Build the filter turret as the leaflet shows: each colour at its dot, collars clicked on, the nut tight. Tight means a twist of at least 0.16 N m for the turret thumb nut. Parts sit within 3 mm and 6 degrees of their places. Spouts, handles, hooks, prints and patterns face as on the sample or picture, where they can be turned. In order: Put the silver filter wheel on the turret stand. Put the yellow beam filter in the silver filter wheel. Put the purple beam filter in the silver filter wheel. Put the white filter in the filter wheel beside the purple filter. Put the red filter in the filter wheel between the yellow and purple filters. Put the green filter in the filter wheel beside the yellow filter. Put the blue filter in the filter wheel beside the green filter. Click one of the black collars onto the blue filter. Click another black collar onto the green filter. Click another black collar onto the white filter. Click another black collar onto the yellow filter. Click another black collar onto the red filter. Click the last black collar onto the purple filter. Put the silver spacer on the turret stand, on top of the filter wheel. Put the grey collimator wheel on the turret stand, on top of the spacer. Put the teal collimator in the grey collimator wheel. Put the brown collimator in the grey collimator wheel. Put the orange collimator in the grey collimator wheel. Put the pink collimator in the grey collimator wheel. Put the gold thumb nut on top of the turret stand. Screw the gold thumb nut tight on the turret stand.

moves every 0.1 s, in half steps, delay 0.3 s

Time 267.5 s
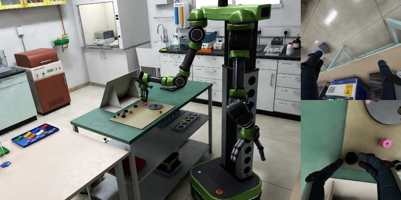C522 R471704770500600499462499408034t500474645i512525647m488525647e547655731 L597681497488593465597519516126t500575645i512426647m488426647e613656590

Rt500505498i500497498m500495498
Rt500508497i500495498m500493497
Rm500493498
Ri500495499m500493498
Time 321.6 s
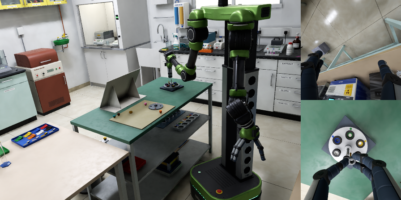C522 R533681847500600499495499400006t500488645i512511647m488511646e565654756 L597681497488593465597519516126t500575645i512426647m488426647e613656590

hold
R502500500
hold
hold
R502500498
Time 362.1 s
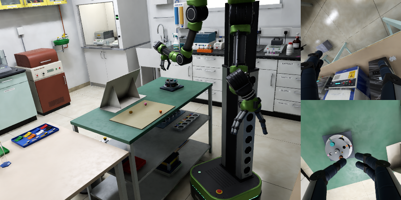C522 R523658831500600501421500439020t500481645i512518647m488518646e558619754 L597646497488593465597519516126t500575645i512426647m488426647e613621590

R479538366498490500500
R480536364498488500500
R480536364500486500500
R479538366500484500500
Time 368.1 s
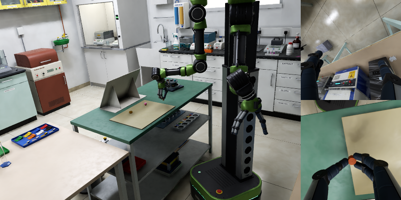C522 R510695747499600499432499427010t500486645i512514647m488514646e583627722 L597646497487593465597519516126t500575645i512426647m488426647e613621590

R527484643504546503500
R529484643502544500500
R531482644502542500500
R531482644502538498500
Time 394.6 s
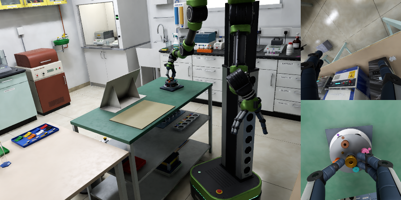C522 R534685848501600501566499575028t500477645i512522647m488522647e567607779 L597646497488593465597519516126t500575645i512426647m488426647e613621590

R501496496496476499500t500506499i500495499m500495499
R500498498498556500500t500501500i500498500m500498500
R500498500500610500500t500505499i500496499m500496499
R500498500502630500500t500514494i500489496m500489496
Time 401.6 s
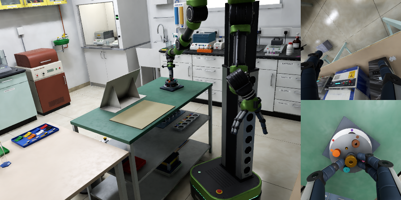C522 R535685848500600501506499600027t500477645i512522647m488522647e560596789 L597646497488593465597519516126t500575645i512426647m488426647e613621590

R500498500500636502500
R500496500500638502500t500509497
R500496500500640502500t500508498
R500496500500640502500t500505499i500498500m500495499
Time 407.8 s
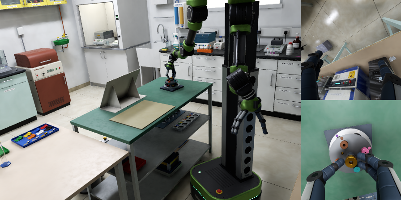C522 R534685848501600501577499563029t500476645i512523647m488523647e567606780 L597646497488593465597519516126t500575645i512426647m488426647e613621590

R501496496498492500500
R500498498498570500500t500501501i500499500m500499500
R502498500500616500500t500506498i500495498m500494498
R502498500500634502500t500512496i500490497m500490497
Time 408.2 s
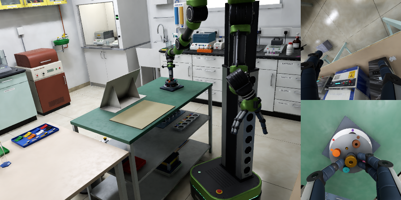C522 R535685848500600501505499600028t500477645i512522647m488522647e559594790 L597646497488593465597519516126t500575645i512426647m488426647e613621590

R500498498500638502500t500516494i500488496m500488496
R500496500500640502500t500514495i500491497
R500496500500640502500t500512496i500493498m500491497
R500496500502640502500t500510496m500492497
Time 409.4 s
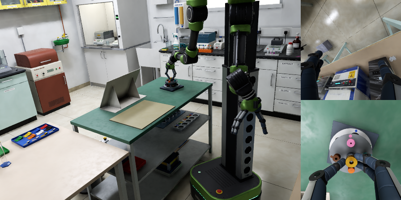C522 R534685849501600499584498446019t500481645i512516646m488517646e571620757 L597646497488593465597519516126t500575645i512426647m488426647e613621590

R500498500500396498500t500497500i500502500m500502500
R500500500500372500500t500497499i500502499m500503499
R500500500500364502500t500498500i500502499m500503500
R500498500500360502500t500499500
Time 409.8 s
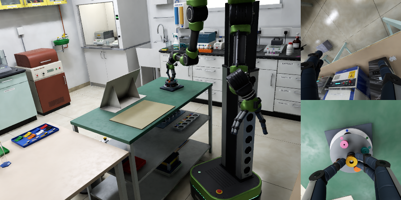C522 R534685849500600500566500425021t500480645i512518647m488518647e571621754 L597646497488593465597519516126t500575645i512426647m488426647e613621590

R500498500500360502500i500502500m500502500
R500496500500360502500
R500498498498360502500t500499500
R502496498498360502500i500502500
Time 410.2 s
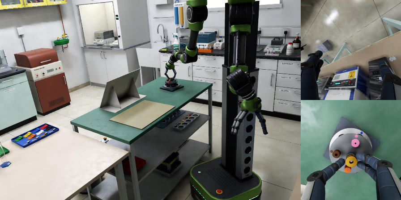C522 R534686848502600500599498490026t500477645i512520646m488521646e571617764 L597646497488593465597519516126t500575645i512426647m488426647e613621590

R503496496496362501500
R503496496496362501500
R503496496498362502500
R503496496498380502500t500504500i500496500m500496500
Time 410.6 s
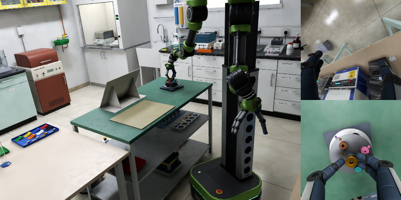C522 R534686848501600501576498565028t500477645i512522646m488523646e567607778 L597646497488593465597519516126t500575645i512426647m488426647e613621590

R501496496498458500500
R498496498498542500500m500496500
R500498500500604500500i500499500m500499500
R500498500500628500500t500510496i500494498m500493497
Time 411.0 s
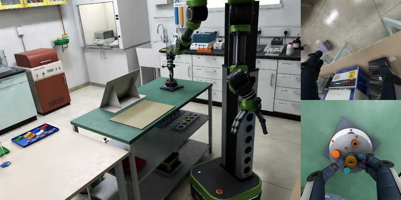C522 R535686848500600501510499600028t500477645i512522646m488522646e560595790 L597646497488593465597519516126t500575645i512426647m488426647e613621590

R502498498500636502500t500519491i500487495m500486494
R500498500500638502500t500521491i500486495m500485494
R500496502500640502500i500487496m500484495
R500496502500640502500i500487495m500484494
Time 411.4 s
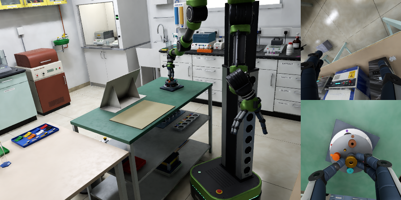C522 R534686848501600500545499589021t500480645i512518646m488518646e563600786 L597646497488593465597519516126t500575645i512426647m488426647e613621590

R502496502502640502500t500519492
R502496500502640502500t500518492i500487495m500484494
R502496500502638502500t500517493i500488496m500485495
R502496500502638502500t500516494m500486495
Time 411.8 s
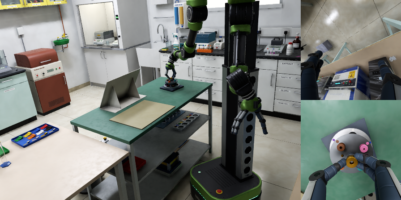C522 R534686848502600500595499530017t500483643i512516645m488517646e569612772 L597646497488593465597519516126t500575645i512426647m488426647e613621590

R502496500502634502500i500489496
R502496500504626501500t500515494i500490496m500487495
R500496502504590501500t500514495i500491497m500488496
R500496502504550501500m500489496
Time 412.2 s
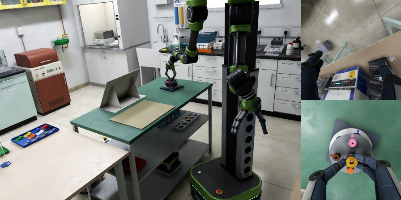C522 R534686849501600499588498453017t500482644i512516645m488517646e571619758 L597646497488593465597519516126t500575645i512426647m488426647e613621590

Rt500513495i500491497
Rt500511496i500491497m500489496
R500496502500502500500t500510496i500492497m500490496
hold
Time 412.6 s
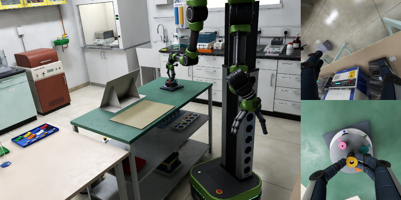C522 R534686849500600500549500413017t500483644i512517645m488518646e571621752 L597646497488593465597519516126t500575645i512426647m488426647e613621590

Rt500509497m500490497
R500496500
R500496500500480500500t500505498i500495498m500494498
R500498498498444500500t500501500i500499500m500499500
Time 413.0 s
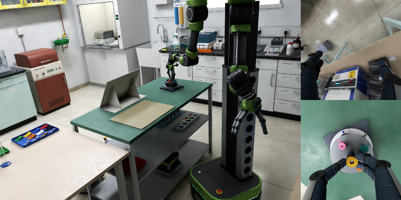C522 R534686849500600500546500411018t500483644i512517646m488518646e571622752 L597646497488593465597519516126t500575645i512426647m488426647e613621590

R500498498498406500500t500499500i500501500m500501500
R500498498500380500500t500498500i500503500m500503500
R498498498500366500500
R500498500500362502500
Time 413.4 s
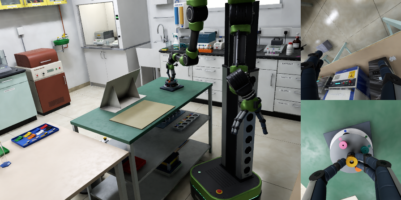C522 R534685849500600500560500420020t500481645i512518646m488519646e571621753 L597646497488593465597519516126t500575645i512426647m488426647e613621590

R500498500500360502500t500500499
R500498500499360504500
R500498500499360504500
R502498498498360502500
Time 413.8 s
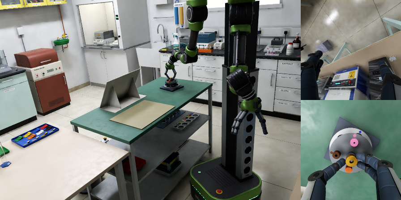C522 R534685848502600500598498482024t500479645i512521646m488521646e571618761 L597646497488593465597519516126t500575645i512426647m488426647e613621590

R502496498498362502500t500499501i500501500m500501500
R503496496498362502500t500498501
R503496496498362502500
R503496496498360500500
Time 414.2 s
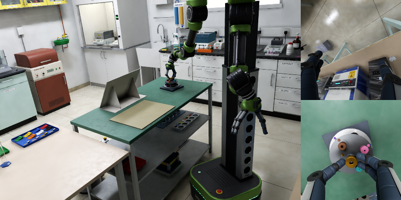C522 R534686848501600501587499550024t500479644i512521646m488521646e568610775 L597646497488593465597519516126t500575645i512426647m488426647e613621590

R503496496498388500500t500503501i500497501m500496501
R500496498498466500500t500504499i500498499m500497499
R500496498498550500500t500514495i500490497m500489497
R500498500500606500500t500523490i500482494m500482493
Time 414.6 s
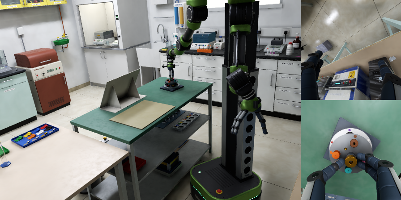C522 R535686848500600501525499597027t500477645i512522646m488522646e561597788 L597646497488593465597519516126t500575645i512426647m488426647e613621590

R500496500500630500500t500523489i500483494m500483493
R500496502500638502500t500521491i500485495m500483494
R500496502500640502500t500520492i500487496m500485495
R500496502502640502500t500518493i500488496m500486495
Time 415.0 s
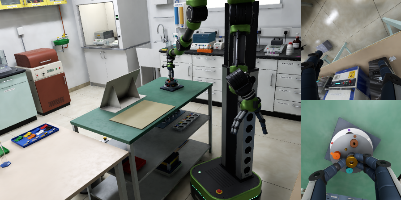C522 R534686848501600500538499593017t500482644i512516645m488517645e562598788 L597646497488593465597519516126t500575645i512426647m488426647e613621590

R500496502502640502500t500517493i500489496m500487495
R502496500502640502500t500511496i500494498m500492497
R502496500502638502500t500508498i500496499m500493498
R502496502502638502500m500494498
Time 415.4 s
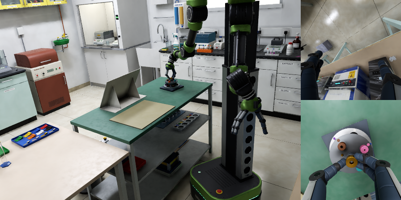C522 R534686848502600500588499547017t500482644i512516645m488517646e568610775 L597646497488593465597519516126t500575645i512426647m488426647e613621590

R502498500502638502500t500508497
R502498500504634503500t500507497m500494498
R502498502504618503500t500505498i500497499m500496499
R500496502504546503500t500502500i500499500m500499500
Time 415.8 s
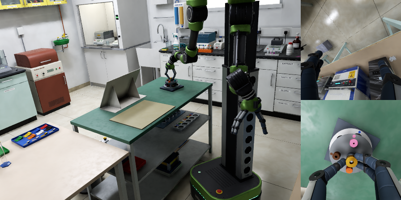C522 R534686849502600499592498460018t500481645i512517646m488518646e571618761 L597646497488593465597519516126t500575645i512426647m488426647e613621590

R498496500502468502500t500499500i500501500m500501500
R498498498500408500500t500498500i500502500m500502500
R500500500500378500500t500497500i500502500m500503500
R500500500500366502500
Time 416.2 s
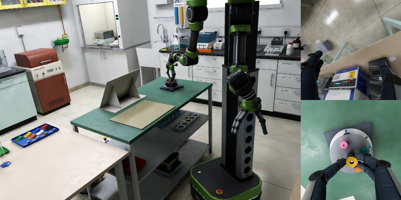C522 R534685849500600500560500420020t500481645i512518646m488519647e571621753 L597646497488593465597519516126t500575645i512426647m488426647e613621590

R500498500500362502500
R500496500499360504500i500501500
R500496500499360504500t500499500i500502500m500501500
R500498498498360502500i500502500
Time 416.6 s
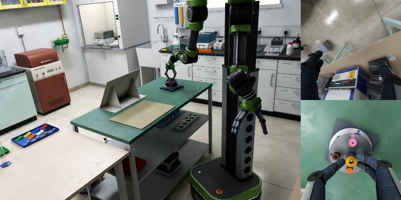C522 R534686848502600500597498474025t500478645i512520646m488521647e571619760 L597646497488593465597519516126t500575645i512426647m488426647e613621590

R502498498498360502500i500502500m500501500
R502496498498360502500
R502496498498362502500t500499500
R501496496498362502500t500499501
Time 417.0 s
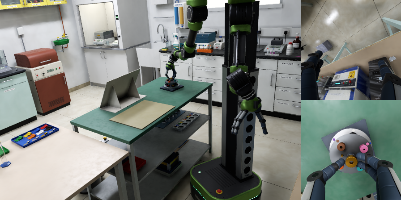C522 R534686848501600501586499552028t500477645i512522646m488522647e569611774 L597646497488593465597519516126t500575645i512426647m488426647e613621590

R503496496498368500500t500501501i500498500m500497500
R501496496498432500500t500504500i500496500m500496500
R501496496498518500500t500503499i500498500m500498500
R500498498500590500500t500511496i500492498m500492497
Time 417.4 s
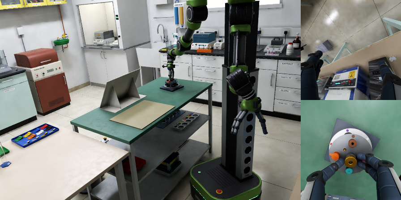C522 R535686848500600501523499597029t500476645i512522646m488523647e562598787 L597646497488593465597519516126t500575645i512426647m488426647e613621590

R502498500500624500500t500519492i500485495m500485495
R502496500500636502500t500522491i500484494m500483494
R502496500500638502500t500520492i500487495
R500496500500640502500t500518493i500489496
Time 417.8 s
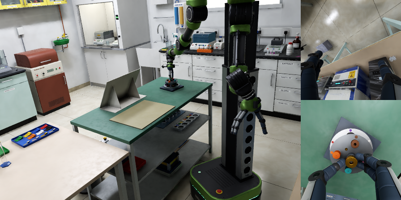C522 R534686848501600501531499595020t500481644i512517646m488519646e561596789 L597646497488593465597519516126t500575645i512426647m488426647e613621590

R500496500502640502500t500516494i500490497m500486495
R502496500502640502500t500515495i500491497
R502496500502640502500t500513495i500491497m500487496
R502496500502640502500t500512495i500492497m500488496
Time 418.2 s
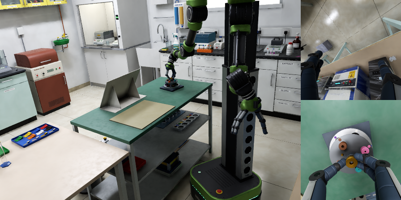C522 R534686849502600500589498545018t500482644i512516645m488518646e568608777 L597646497488593465597519516126t500575645i512426647m488426647e613621590

R502496500504640503500t500511496i500493498m500489497
R502496500504636503500m500490497
R500496500504632501500t500510497i500494498
R500496502504604501500m500491497
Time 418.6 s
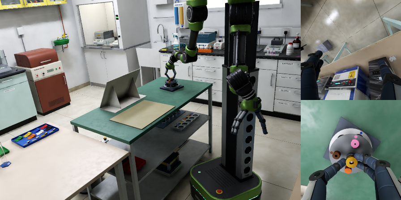C522 R534686849502600498595498467018t500482644i512516646m488518646e571617763 L597646497488593465597519516126t500575645i512426647m488426647e613621590

R500496502506562501500t500509497i500495498
R500496502504528501500m500492497
Rt500507497i500495498
hold
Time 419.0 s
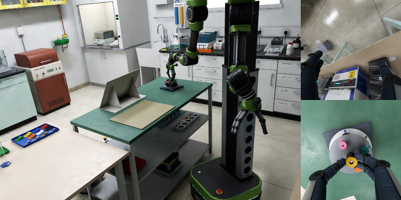C522 R535686849500600498552499415019t500482645i512517646m488518646e571621754 L597646497488593465597519516126t500575645i512426647m488426647e613621590

hold
R498498500500460500500t500505499i500496499m500494498
R498498500500418500500t500502500i500499500m500498500
R498498498500384500500t500499500i500501500m500501500
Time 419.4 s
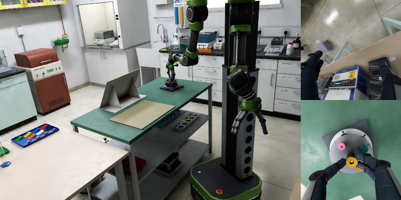C522 R535686849500600499546500411019t500482644i512517646m488519646e570621752 L597646497488593465597519516126t500575645i512426647m488426647e613621590

R498498498502368500500t500498500i500502500m500503500
R498498498502362502500i500503500m500503500
R498496500501362504500
R500496502499362504500
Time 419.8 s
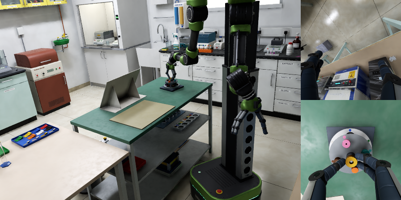C522 R534686848501600499580498439022t500479645i512519646m488519647e571621755 L597646497488593465597519516126t500575645i512426647m488426647e613621590

R502496502500360502500
R502498500498360502500
R502498498498360502500t500499500i500501500m500501500
R502496498498362502500t500498500
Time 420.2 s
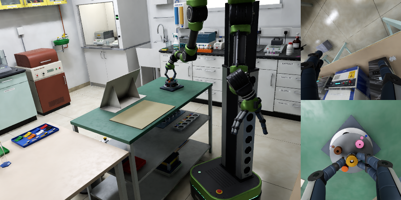C522 R534686848501600500599499514026t500479645i512521646m488522647e570616766 L597646497488593465597519516126t500575645i512426647m488426647e613621590

R503496496498362502500
R503496496498362500500i500501500
R503496496498366500500t500501500i500498500m500497500
R501496496498432500500i500498500m500498500
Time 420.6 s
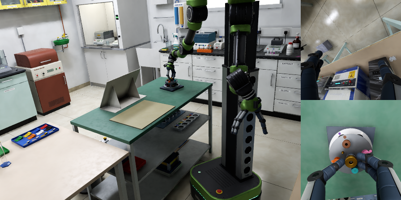C522 R534686848501600501559499581028t500477645i512522646m488523647e566605781 L597646497488593465597519516126t500575645i512426647m488426647e613621590

R500496498498518500500t500510497i500492498m500492498
R500498498500590500500t500503500i500497500m500497500
R500498500500624500500t500508498i500493498m500493498
R500496500500636502500t500518493i500488496m500486495
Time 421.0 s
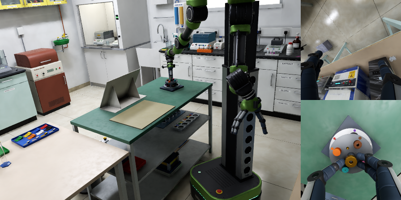C522 R534686848500600500503500600025t500478645i512520646m488521647e559593791 L597646497488593465597519516126t500575645i512426647m488426647e613621590

R500498500500638502500t500522490i500484494m500483493
R500498500500638502500t500518492i500488495m500486495
R500496500502638502500t500516493i500489496
R502496500502640502500t500514495i500490497m500488496
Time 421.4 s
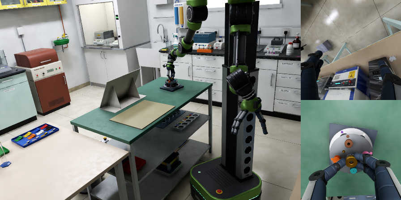C522 R534686848501600500565499576017t500482644i512516645m488517646e565603783 L597646497488593465597519516126t500575645i512426647m488426647e613621590

R502496500502640502500t500513495i500491497
R502496500502640502500t500512496m500489497
R502498500502638502500t500511496i500492497m500490497
R502498500502636502500t500510497i500493498m500491497
